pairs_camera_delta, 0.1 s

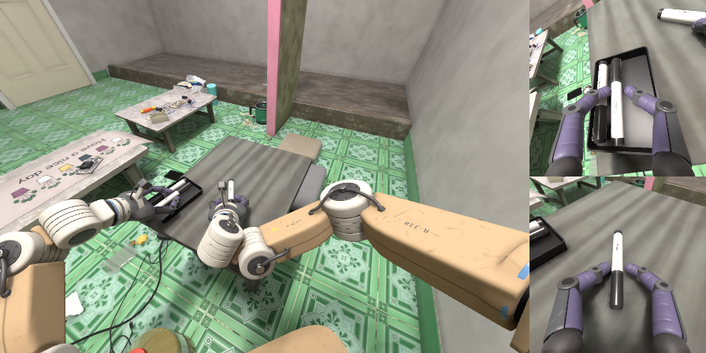R -103 68 567, -10 -21 97, 99 -8 9, 19, tips 0 -18 145, 0 18 146. L -283 59 565, 30 -12 95, 76 62 -17, 19, tips 0 18 146, 0 -17 147. Camera 884, 0 -71 -70

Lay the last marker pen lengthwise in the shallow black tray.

R: position x=+3 y=-12 z=-9 grip=+20 thumb thumb_x=+0 thumb_y=-11 thumb_z=+0 index index_x=+0 index_y=+11 index_z=+0 | L: position x=-4 y=-4 z=+0 grip=+1 thumb thumb_x=+0 thumb_y=+0 thumb_z=+0 index index_x=+0 index_y=+0 index_z=+1
